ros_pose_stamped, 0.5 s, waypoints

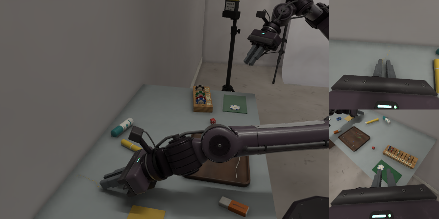R 499 -100 170, 48 47 -74, 70 -71 0, 14. L 831 481 21, 86 -3 -51, -4 -100 0, 11. Camera 591 947 462, 19 -87 -44, -98 -22 0
right_pose: {position: {x: 0.4994, y: -0.0999, z: 0.1697}, orientation: {x: -0.865, y: -0.353, z: -0.331, w: 0.135}}
right_gripper: {position: 0.0140}
left_pose: {position: {x: 0.8310, y: 0.4806, z: 0.0212}, orientation: {x: 0.869, y: -0.015, z: 0.494, w: 0.010}}
left_gripper: {position: 0.0106}

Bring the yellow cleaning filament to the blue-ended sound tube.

right_pose: {position: {x: 0.4989, y: -0.0999, z: 0.1699}, orientation: {x: -0.865, y: -0.353, z: -0.331, w: 0.136}}
left_pose: {position: {x: 0.8307, y: 0.4800, z: 0.0154}, orientation: {x: 0.867, y: -0.015, z: 0.497, w: 0.010}}
left_gripper: {position: 0.0093}
